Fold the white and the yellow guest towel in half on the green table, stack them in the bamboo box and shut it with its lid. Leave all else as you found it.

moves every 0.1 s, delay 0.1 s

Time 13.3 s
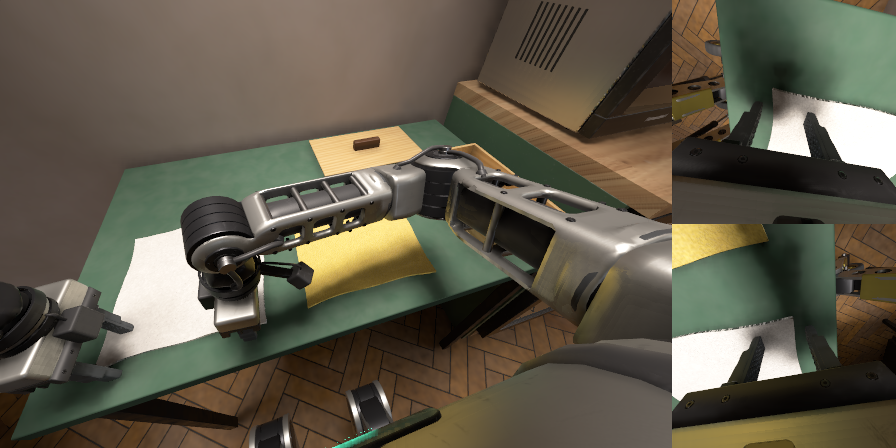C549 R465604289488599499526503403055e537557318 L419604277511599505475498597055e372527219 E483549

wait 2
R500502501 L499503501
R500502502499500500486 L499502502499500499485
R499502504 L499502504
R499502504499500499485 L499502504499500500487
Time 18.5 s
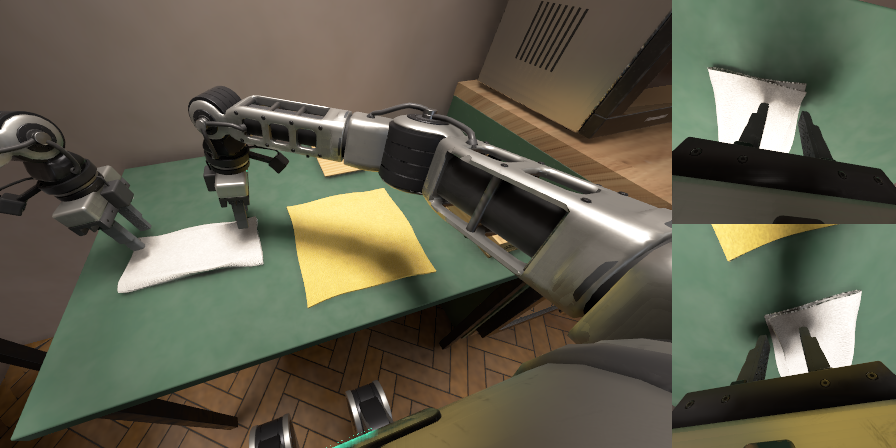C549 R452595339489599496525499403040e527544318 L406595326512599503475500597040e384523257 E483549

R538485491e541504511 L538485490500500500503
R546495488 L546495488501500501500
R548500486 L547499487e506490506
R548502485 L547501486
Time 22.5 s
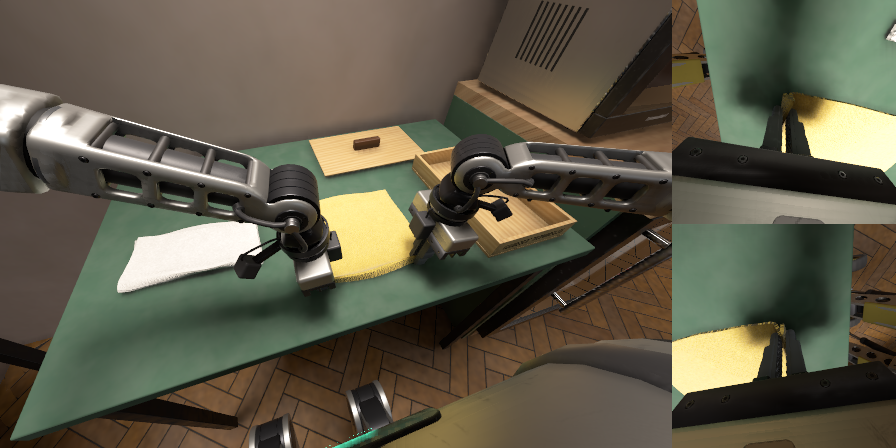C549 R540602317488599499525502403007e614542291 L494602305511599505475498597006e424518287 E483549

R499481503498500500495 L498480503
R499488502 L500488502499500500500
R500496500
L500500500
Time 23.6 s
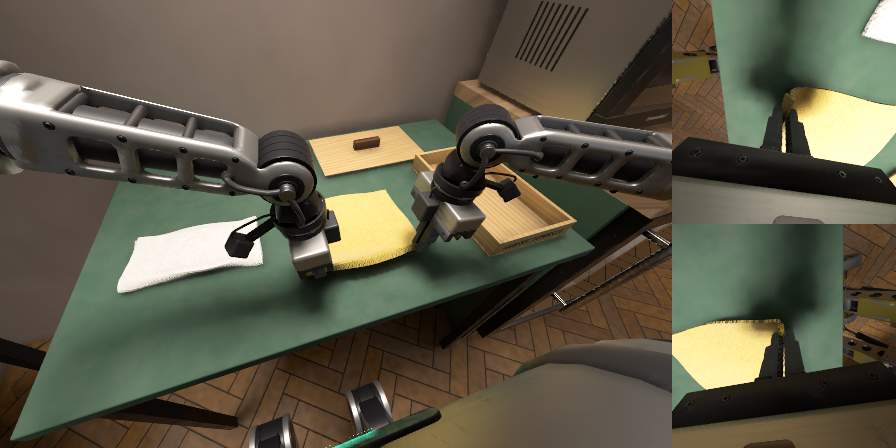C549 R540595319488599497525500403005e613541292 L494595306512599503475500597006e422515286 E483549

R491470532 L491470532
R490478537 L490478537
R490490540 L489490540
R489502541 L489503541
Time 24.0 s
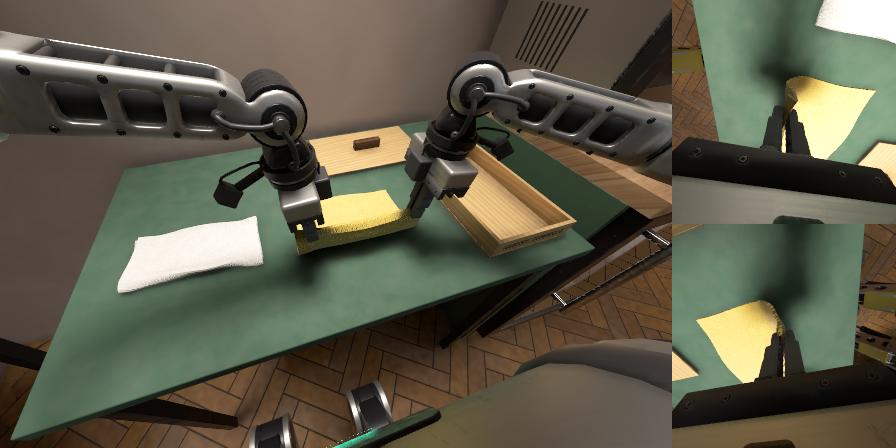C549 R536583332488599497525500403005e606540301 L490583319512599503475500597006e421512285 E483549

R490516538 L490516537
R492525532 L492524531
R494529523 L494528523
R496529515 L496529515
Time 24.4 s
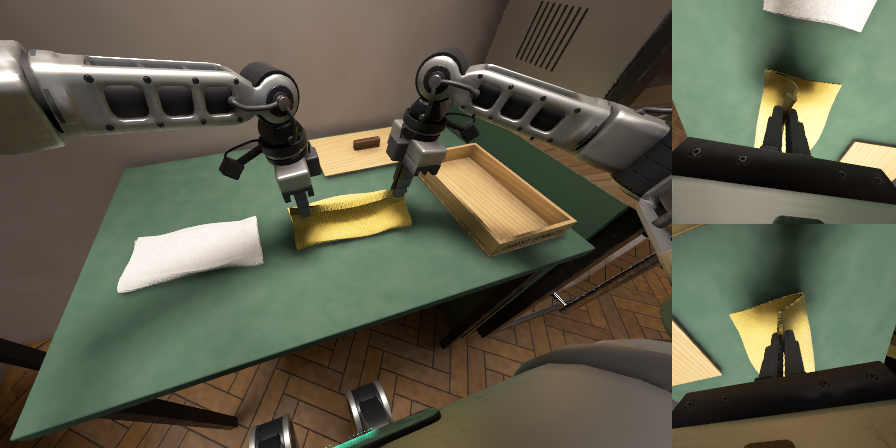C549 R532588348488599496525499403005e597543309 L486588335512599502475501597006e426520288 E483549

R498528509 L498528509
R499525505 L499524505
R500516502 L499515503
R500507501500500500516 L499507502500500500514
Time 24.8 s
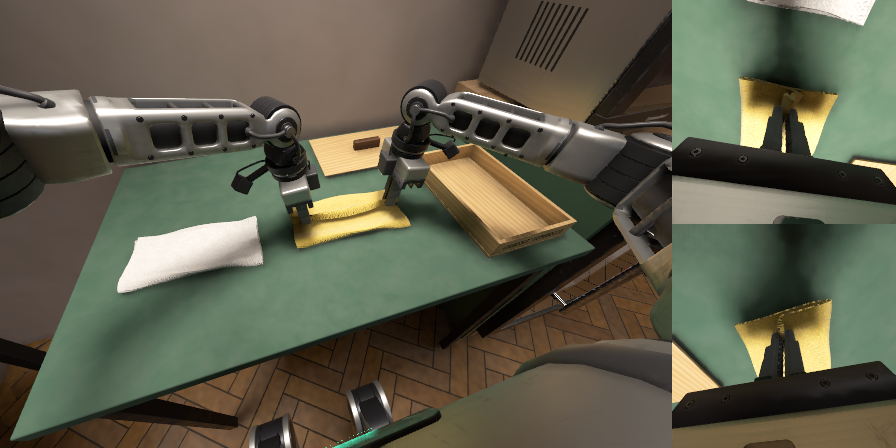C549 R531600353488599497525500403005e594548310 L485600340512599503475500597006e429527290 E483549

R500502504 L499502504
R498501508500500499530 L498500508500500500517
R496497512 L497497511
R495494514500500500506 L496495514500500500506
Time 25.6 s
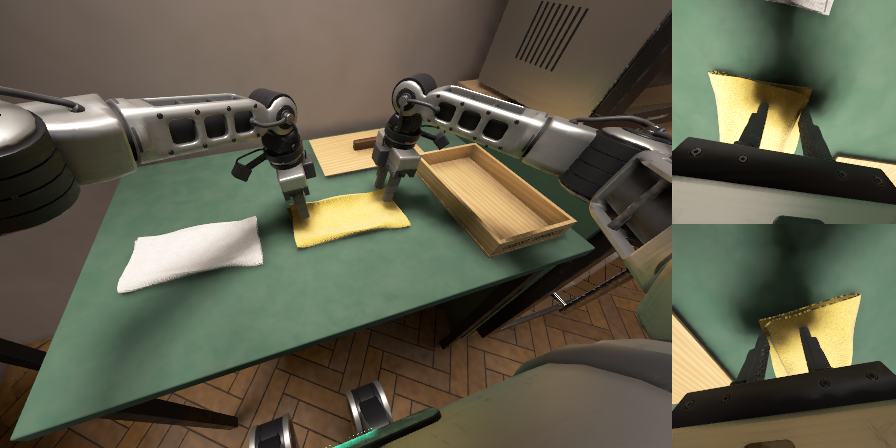C549 R529599362488599497525500403041e587547314 L482599349512599503475501597040e434530291 E483549

hold
hold
hold
R499485501501492500500 L498477501500503501500
R497470502502484500500 L494457499500506501500
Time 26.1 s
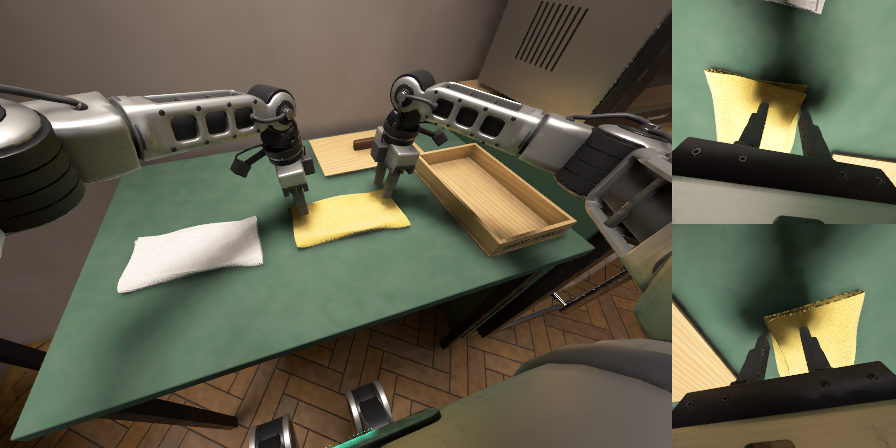C549 R528598362489599497525500403041e587547314 L482598350512599503475500597040e434530291 E483549

R490470498502481500500 L484459486501507501500e476469492
R482480493501481500503 L472473473500508502500e460472485
R473490488501482500500 L465483466500508502500e454482482
R467497484502482500500 L464489464500507501500e452488477
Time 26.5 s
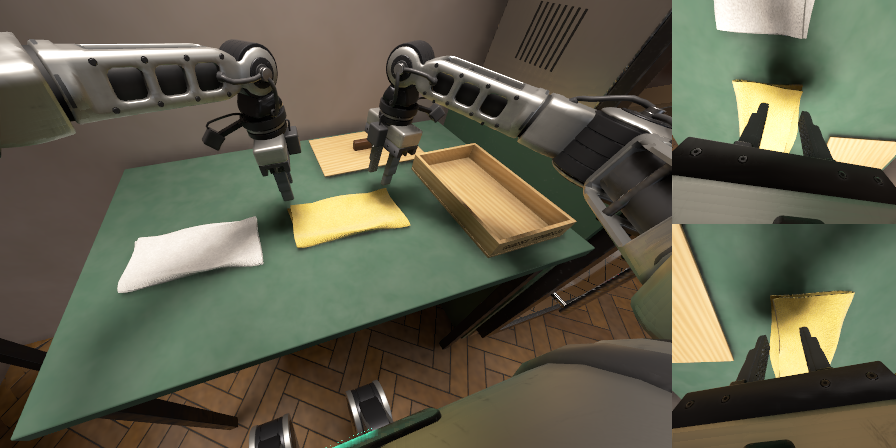C549 R524587362489599496550502413042e584543317 L475582344510599502485499599040e424518288 E483549

R464500483502482500500 L463492462499506501500e456487474
R464500483502482500500 L462493462499507502500e459491472
R464500483502482500500 L463492462499507502500e461493469
R463500483502481500504 L463492462499507501500e464495467
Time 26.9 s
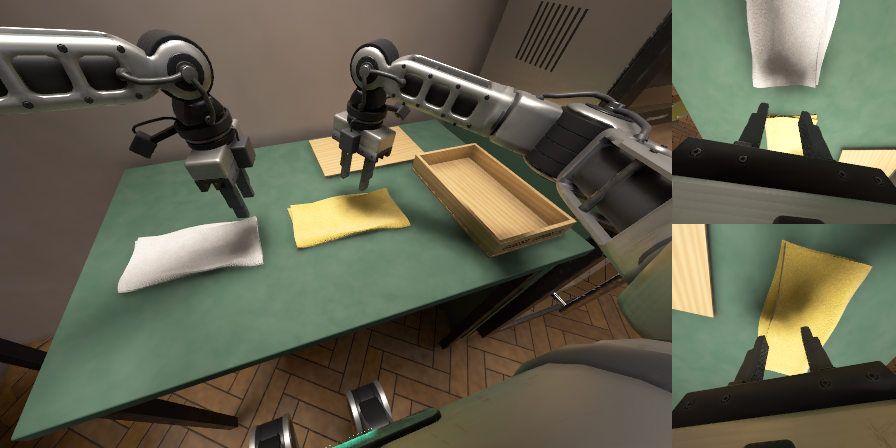C549 R509586354491599496572504431044e575543320 L459578328508600502496498600040e404513276 E483549

R463500482501481500500 L463492462499507501500e465496463
R464500482501482500505 L462492462499507502500e468497461
R464500482502482500500 L463493462499507502500e471500459
R464500483502482500500 L463493462499507502500e473504457
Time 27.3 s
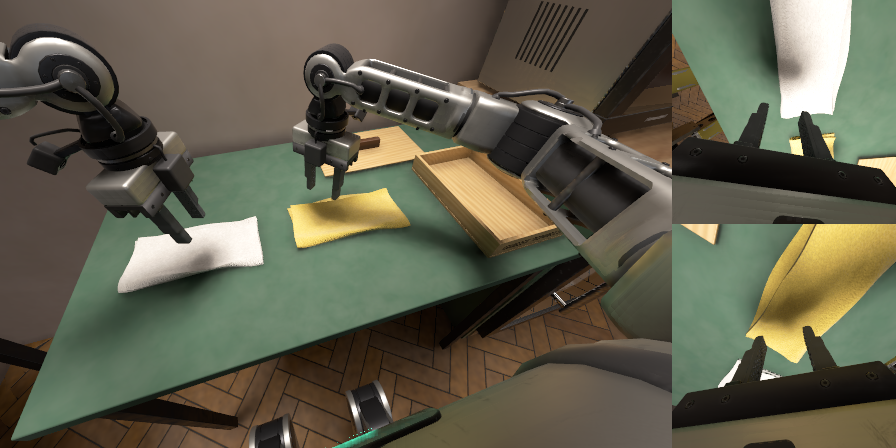C549 R493586347492600496589505454049e563543323 L443574311506600501507498600040e389511260 E483549

R464500483502482500500 L462492462499507502500e475505453
R464500483502482500504 L462492462500507502500e479507451
R463500482502482500500 L463493462500506501500e483510450
R463500482502482500500 L463493462499506501500
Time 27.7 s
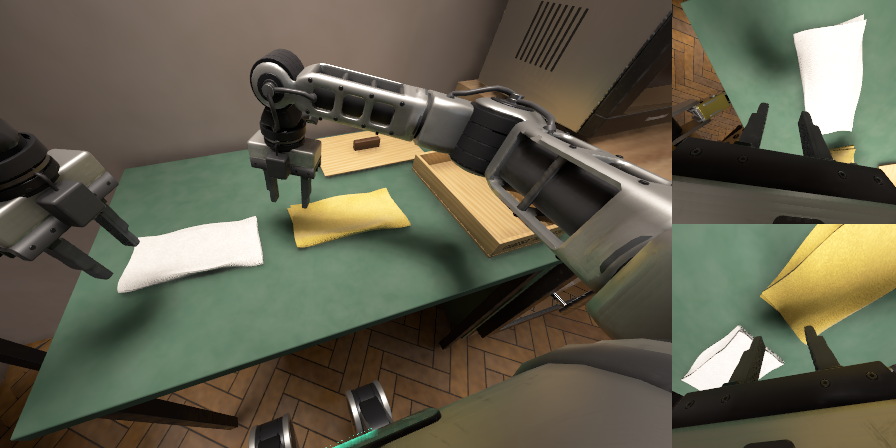C549 R476586339493600497598506481053e549542323 L426570295504600501518498598040e378513239 E483549

R466502484502482500500 L462492462499507502500
R470506486501482500500 L462492462499507502500
R479515490501482500500 L463492462499507502500
R488522494502483501500 L465493465499506502500
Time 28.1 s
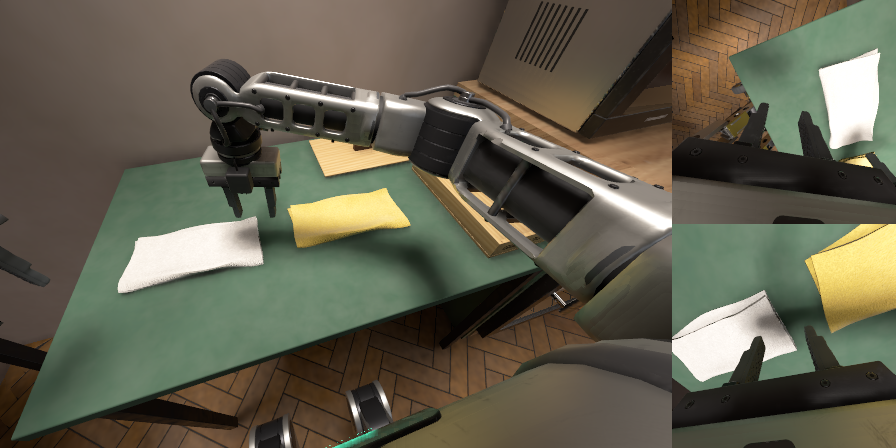C549 R461588332495600498599506509053e535541321 L410567278502600501528499596040e373521216 E483549

R495516498501489501500 L479496479499504501500
L493499493
L498500499
hold
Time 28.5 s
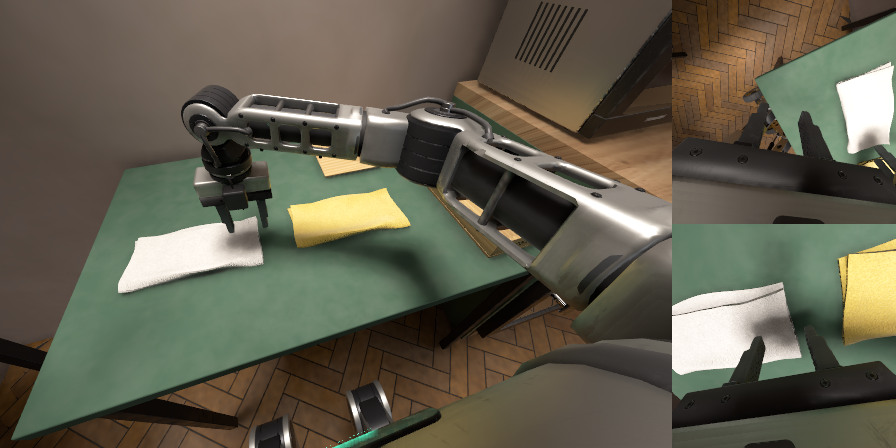C549 R458594330494600498596506526053e532544320 L401565269501600501534499594040e373527204 E483549

R500502500
R499514500500502500500
R499526501500503500500
R499526501
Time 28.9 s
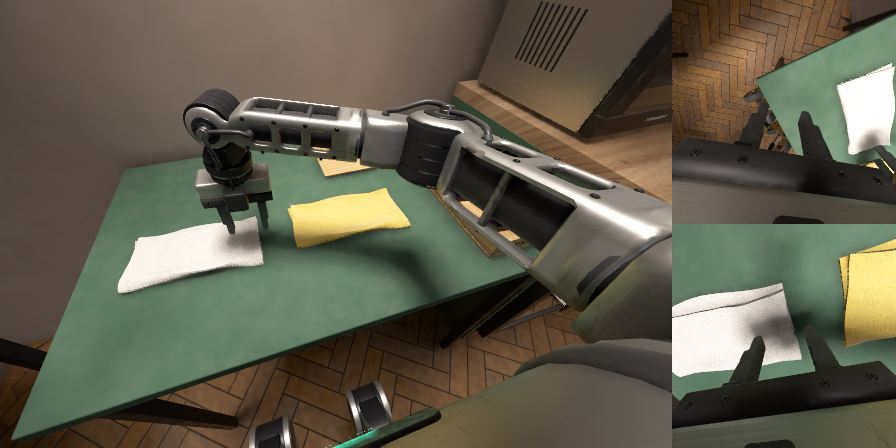C549 R458596330494600498597506524053e532545320 L400565269501600500534500594040e373527204 E483549

R499519500
R498509499
R498503499500500500488
R495503499
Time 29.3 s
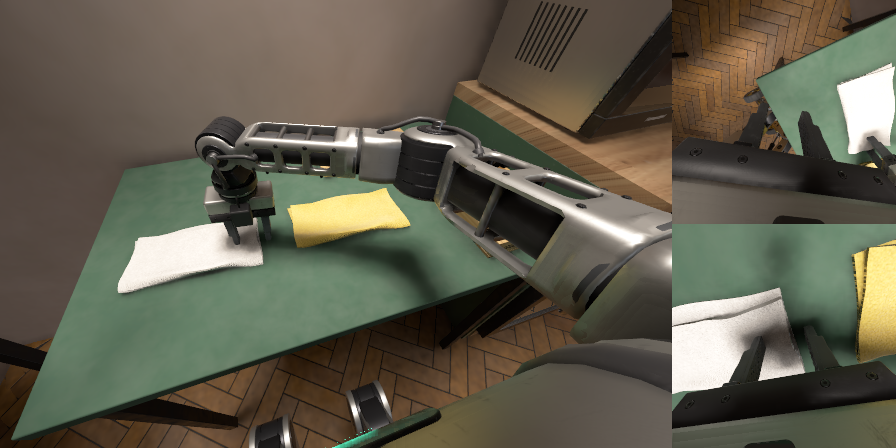C549 R457604331494600498597506523052e532549319 L400565269500600500534500594040e373527204 E483549

R495503498500500499482
R494502498
R495502499500501499490
R493502498500500500490
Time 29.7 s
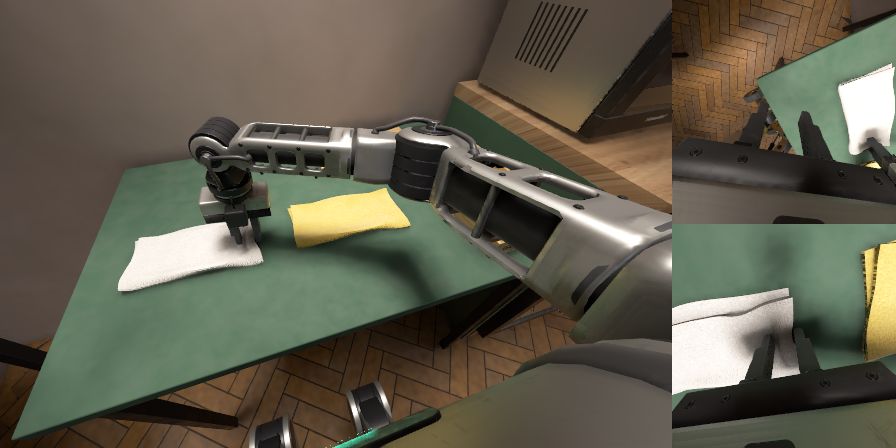C549 R455604330494600499597506523027e529548318 L400565269501600500534500594040e373527204 E483549

R495502499500500500491
R495503499500500500492
R497502499500500499495
R497502499500500500495
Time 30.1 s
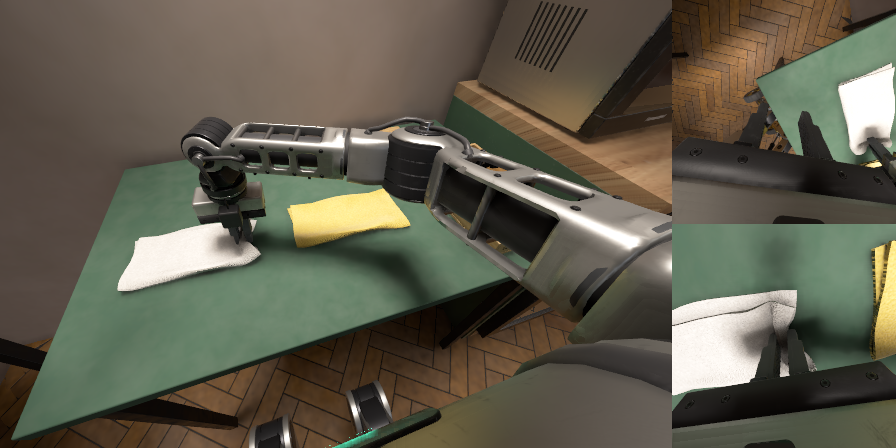C549 R453604330494600499597506522011e527548318 L400565269500600500534500594040e373527204 E483549

R498500499500500500495
R496489499500500499495
R494478498500500498500
R494472498501500498500
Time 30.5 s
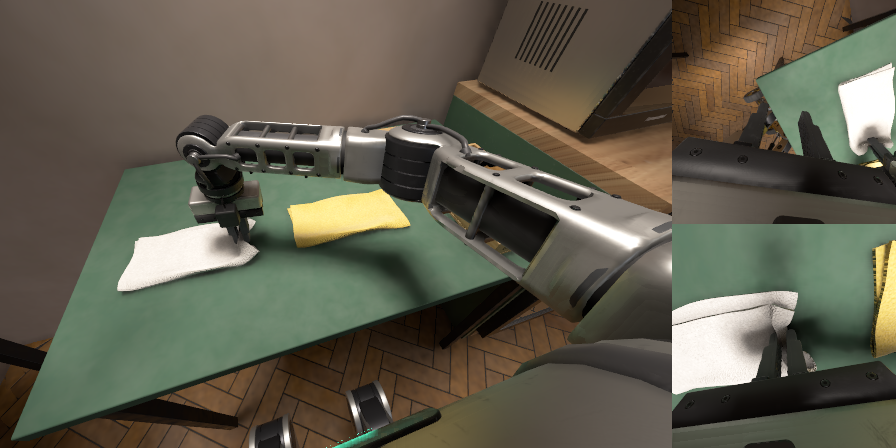C549 R452602329495600499597505522008e526547317 L400565268501600500534500594040e373527204 E483549

R494472499501500497500
R494471499500500497500
R495473498500500497500
R497484499
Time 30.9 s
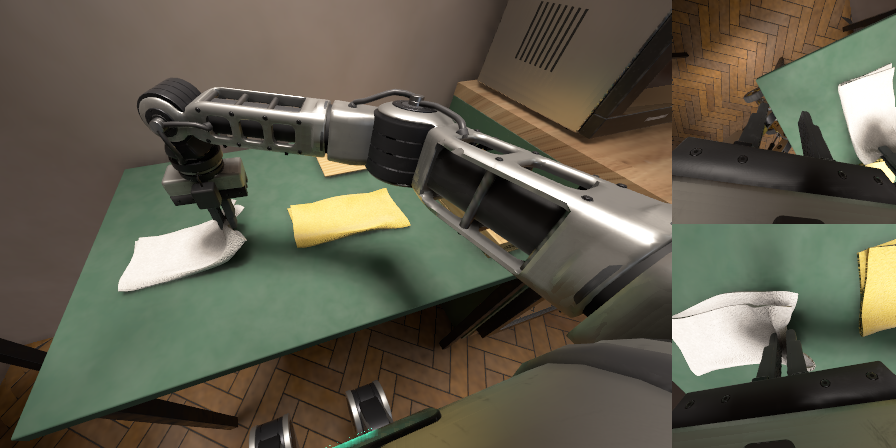C549 R449589329499600499597501523008e521539317 L400565269501600500534500594040e373527204 E483549

hold
hold
hold
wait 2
R498477500501505500500
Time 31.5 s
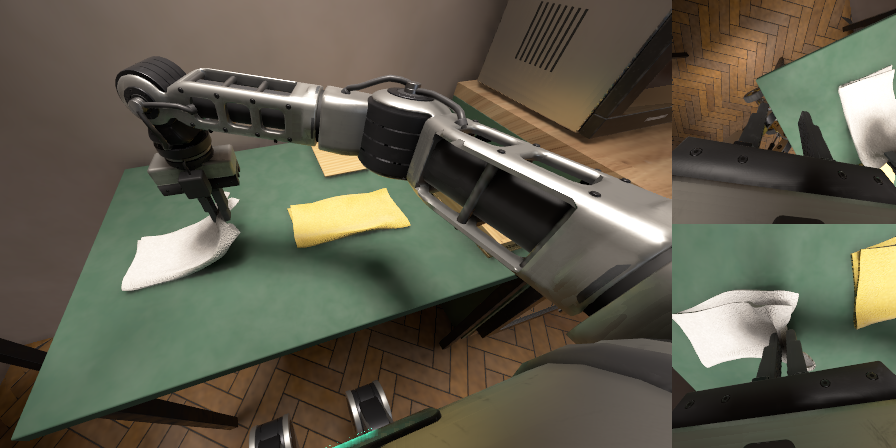C549 R448585329500600500597500523008e519537316 L400565269501600500534500594040e373527204 E483549

R495453499501510501500
R494445498501512501500
R494447498501512501500e491465493
R494447499500512501500e492459490
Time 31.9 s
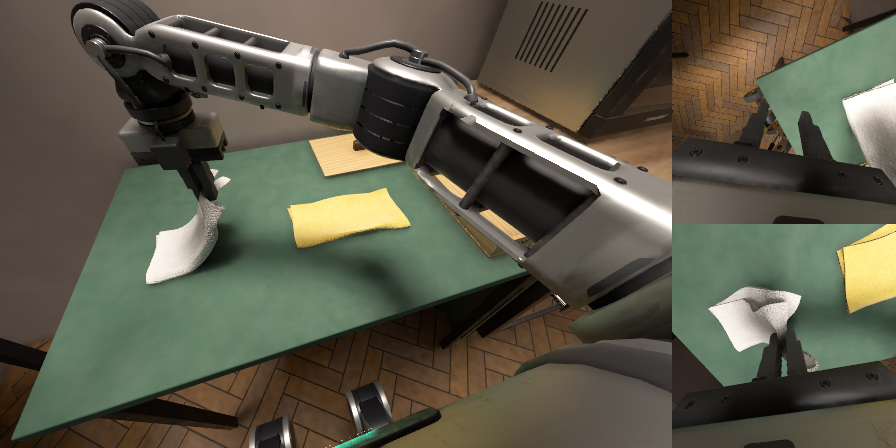C549 R447569328499600501599501511008e517528315 L400565269501600500534500594040e373527204 E483549

R496446500500512501500e493457487
R505448503501514501500e500460490
R515453507501515501500e510468495
R529464514501515501500e526477505
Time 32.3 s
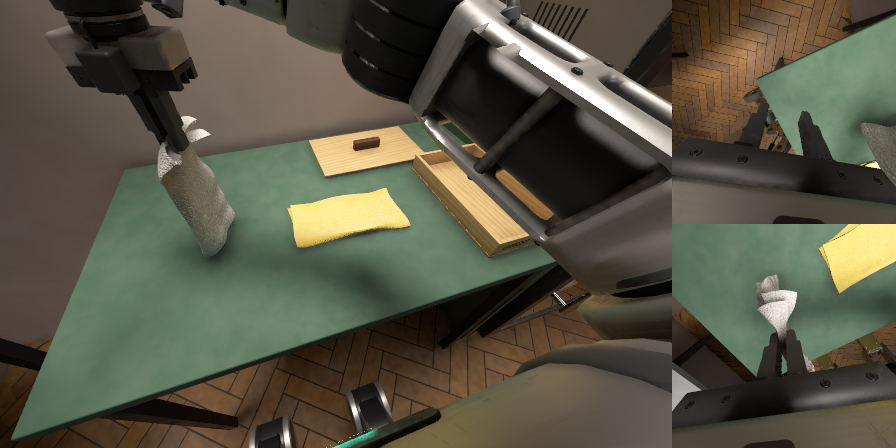C549 R446546328497600502600503491008e515510311 L400565269501600500534500594040e373527204 E483549

R540477519501515501500e541483512
R547489522500514501500
R550496522500513501500e550494514
R550500522501512501500e551494510
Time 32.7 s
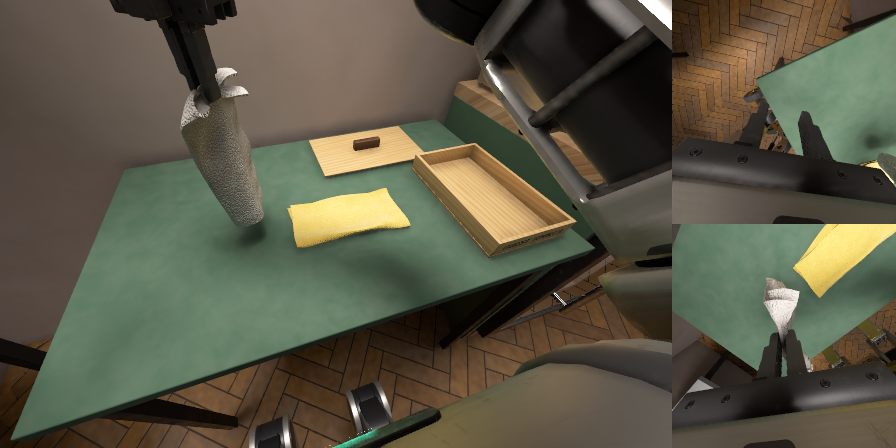C549 R462534336496600504595505470008e530502315 L400565269501600500534500594040e373527204 E483549

R550499521501512501500e547497507
R550499521500512501500e543501505
R550499522500512500500
R549499522500511500500
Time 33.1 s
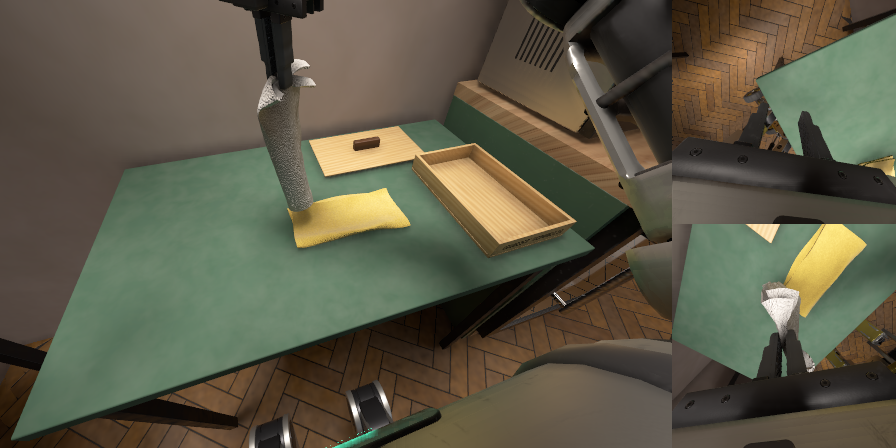C549 R485534345495600506588508453008e552501318 L400565269501600500534500594040e373527204 E483549

R549498522501512501500
R550499522501512501500
R550499522500512501500
R549499521500512501500
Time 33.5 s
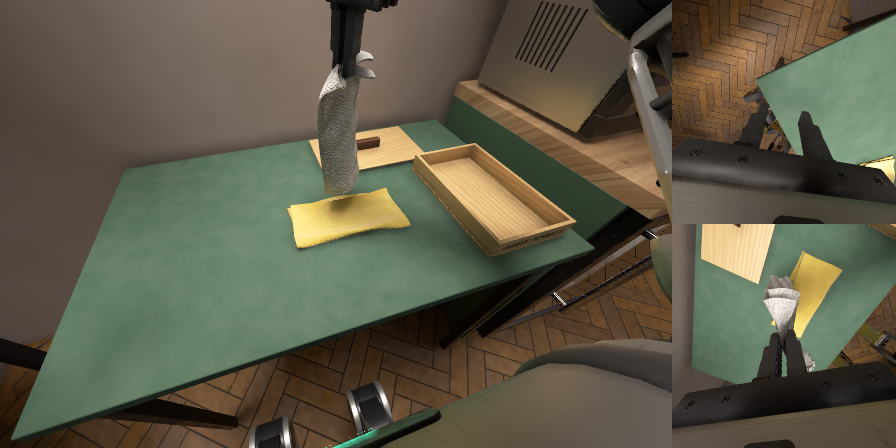C549 R507533355494599508578510438008e569504317 L400565269501600500534500594040e373527204 E483549

R549499522501512500500
R549498522501512500500
R549498522501512501500
R550499521501512501500e520501491
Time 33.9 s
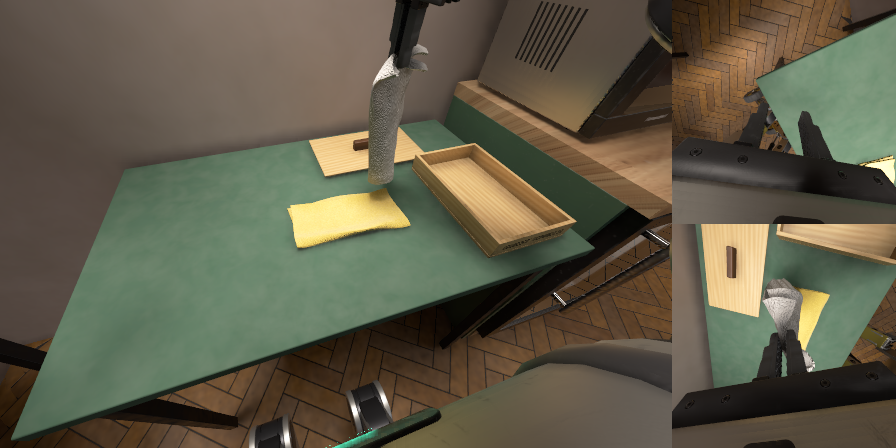C549 R529533365495599510565511425008e581506314 L400565268501600500534500594040e373527204 E483549

R550499521501511500500
R549498522501511501500
R549499522501512501500
R550499522501512501500
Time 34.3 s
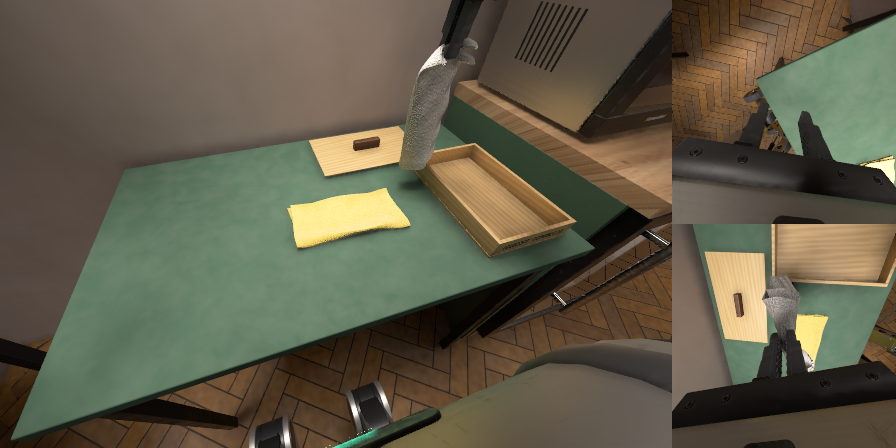C549 R548532373495599512553513416008e588507311 L400565269501600500534500594040e373527204 E483549

R550499522501512500500
R549499522501512500500
R545499520501511500500
R527499512501507500500
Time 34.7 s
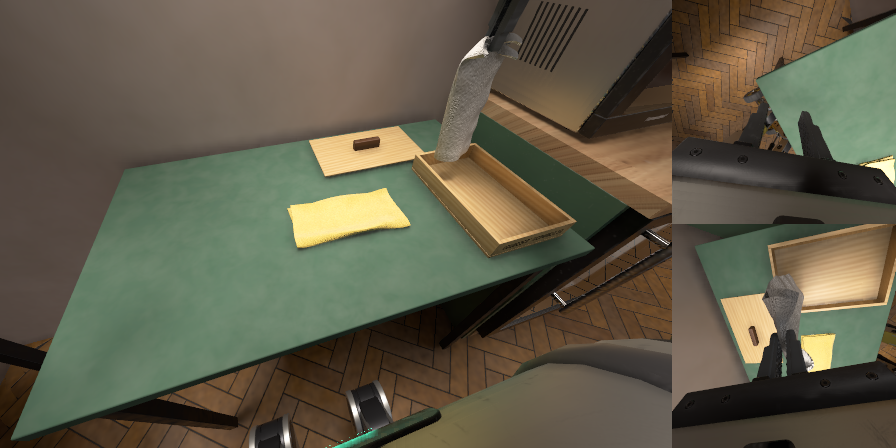C549 R573532383495599513535514407008e588507311 L400565269501600500534500594040e373527204 E483549

R508499505
L500500500
hold
hold
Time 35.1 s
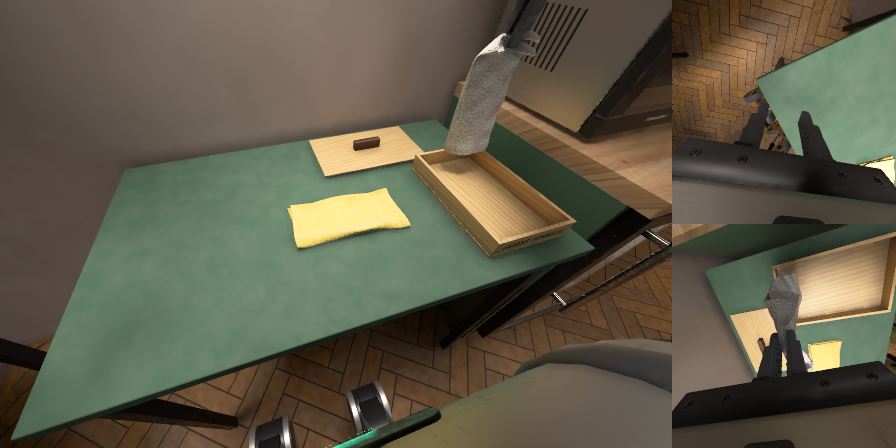C549 R581532387496599515529515406008e585506312 L400565269501600500534500594040e373527204 E483549

hold
hold
hold
hold
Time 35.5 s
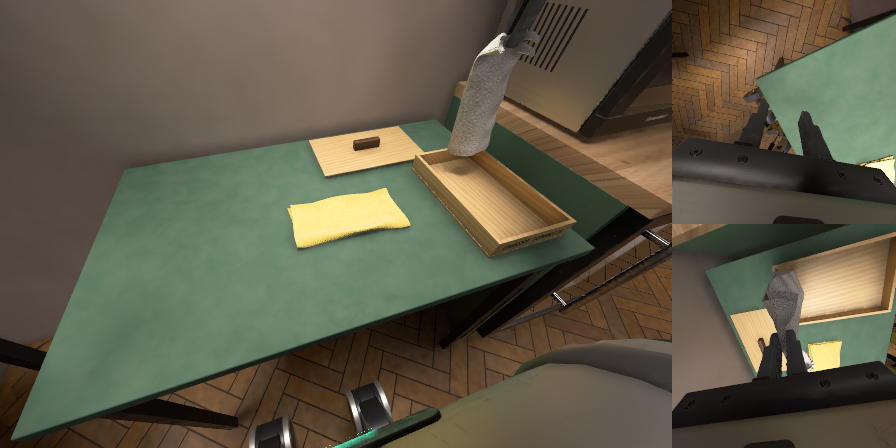C549 R580532387496599515529515406008e585506312 L400565269501600500534500594040e373527204 E483549

hold
hold
hold
hold
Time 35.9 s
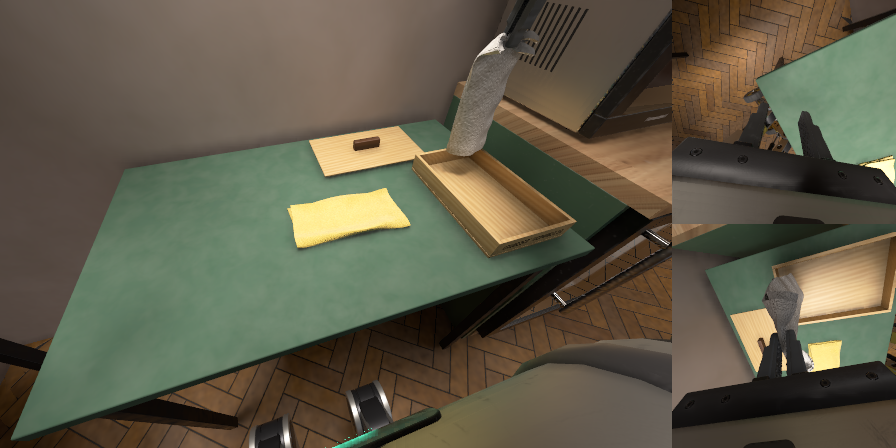C549 R580532387496599515529515406008e585506312 L400565269501600500534500594040e373527204 E483549

R500517500
R501534500
R504541495499501500500
R505539487498501500500
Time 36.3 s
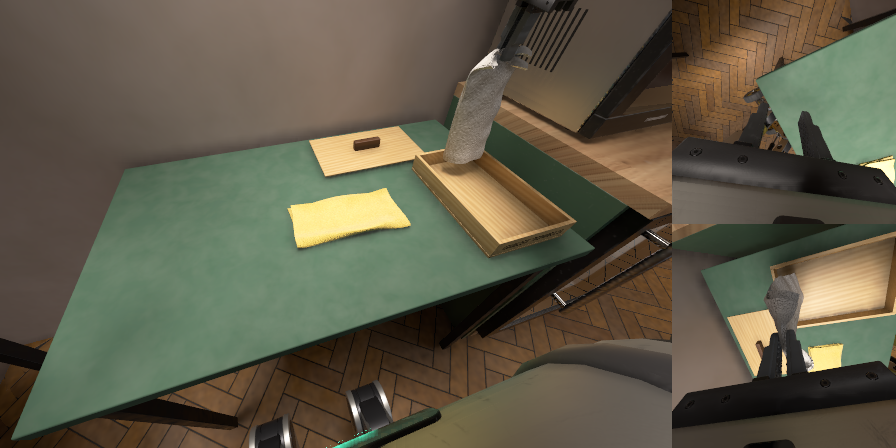C549 R580539387496599515529515406008e589510311 L400565269501600500534500594040e373527204 E483549

R507536479497500500500
R508534474497500500500
R509534472497500500500
R509534472497500499500
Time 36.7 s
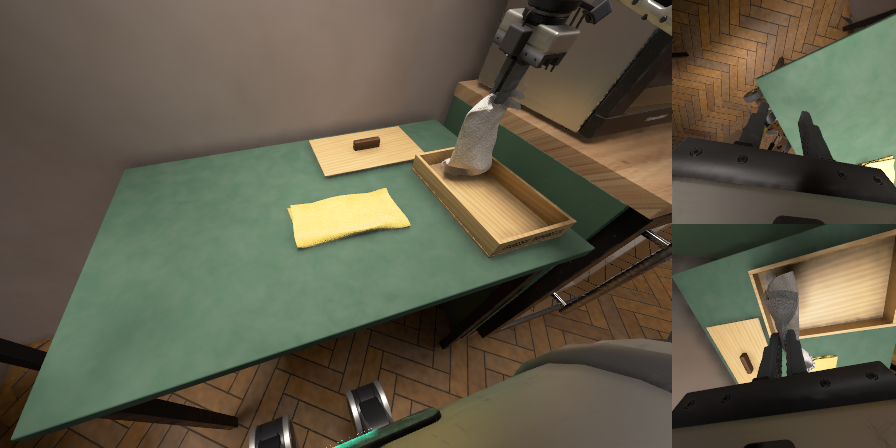C549 R583556378497599511529512405008e602519304 L400565269501600500534500594040e373527204 E483549

R509534472496500499500
R509533472496500499500
R509533472
R509534472497501500500
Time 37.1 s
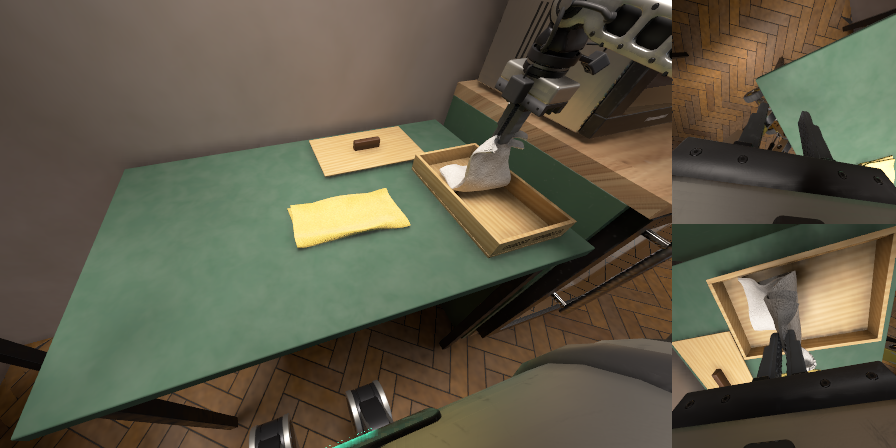C549 R587571366499600507529507405008e612526295 L400565269501600500534500594040e373527204 E483549

R509534472496500499500
R509534473496500499500
R509533473497500499500
R508530474497500500500
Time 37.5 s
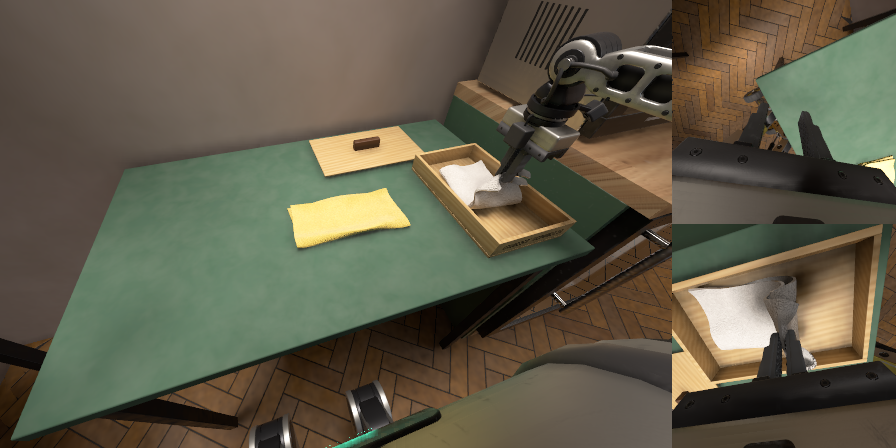C549 R591586354500600502529502404008e618530285 L400565269501600500534500594040e373527204 E483549

R506526478498500500500
R505521483
R503512491
R502506497500500500519
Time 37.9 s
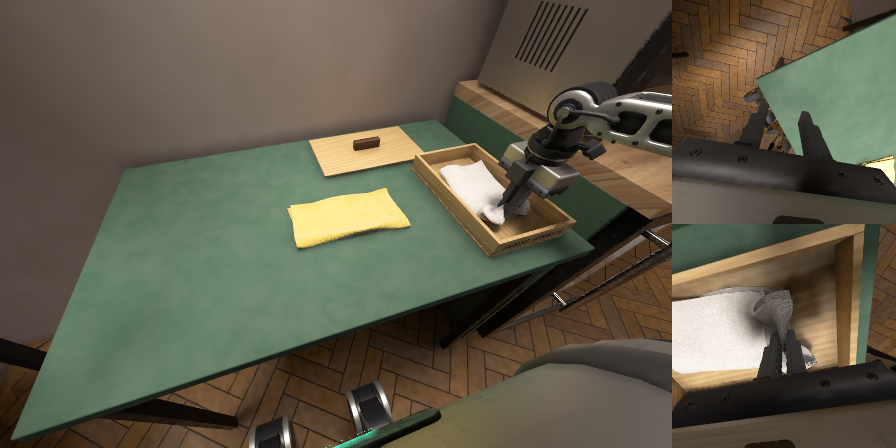C549 R594598344500600500529500404007e622531278 L400565269501600500534500594040e373527204 E483549

R502502495
R502500492499500500532
R503499490
R503500490500500500500
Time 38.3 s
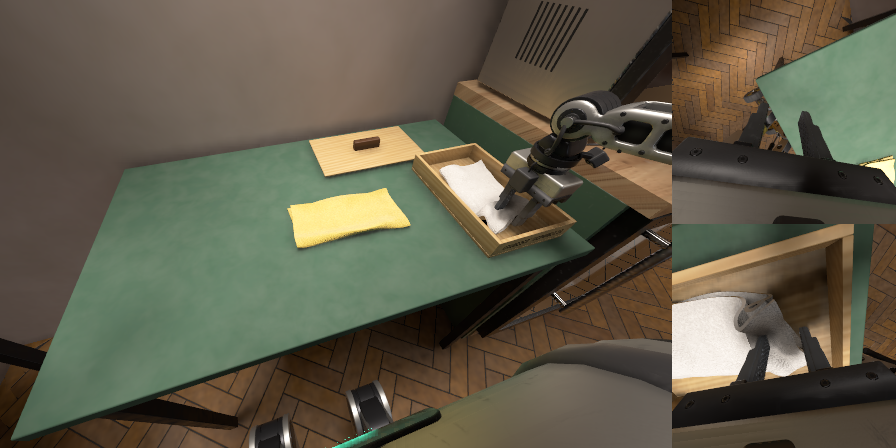C549 R595599341500600500529500404046e623532276 L400565269501600500534500594040e373527204 E483549

R502500494
hold
hold
hold
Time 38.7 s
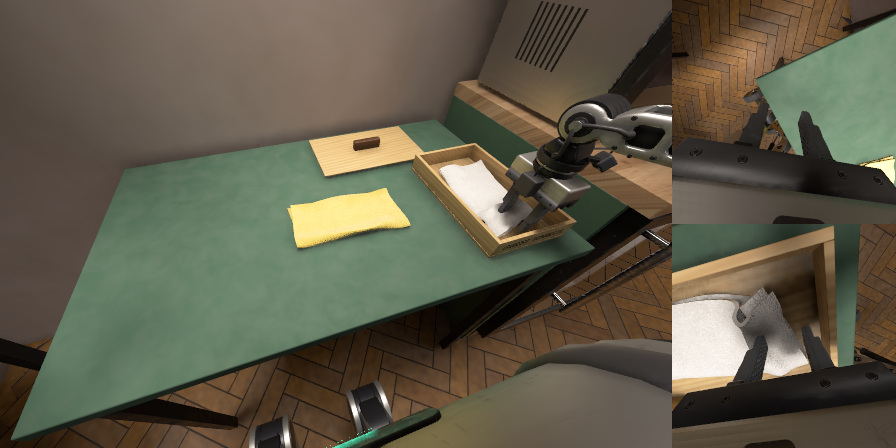C549 R595599339500600500529500404046e624532273 L400565269501600500534500594040e373527204 E483549

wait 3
R500483500500498500500
R500466500500495500500
R499462500500490500500
R496468501500485501500
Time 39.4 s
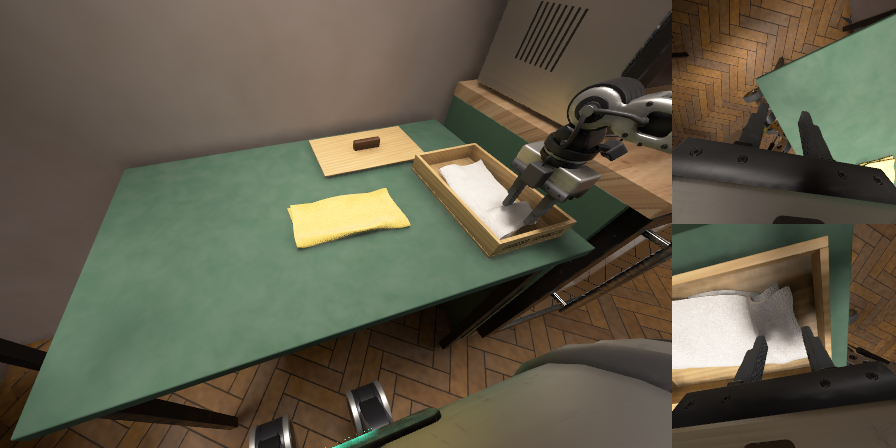C549 R595591339500600500533500406046e624531272 L400565269501600500534500594040e373527204 E483549

R488477503500483501500
R480485505500483500503
R473493508500482500500
R468499509500482501500
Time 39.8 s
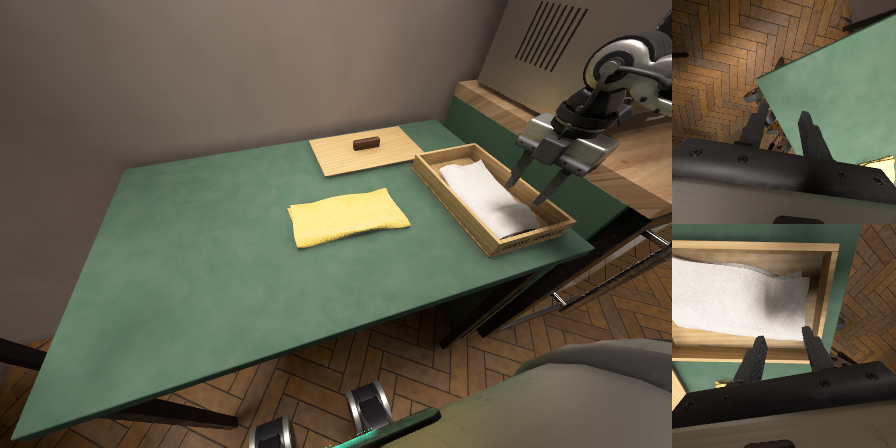C549 R590580340499600501555501416049e623530275 L400565269501600500534500594040e373527204 E483549

R465502509500483501500e490495522 Le500501500
R465502509501483501500
R465501510501483501500
R465502509500482501503
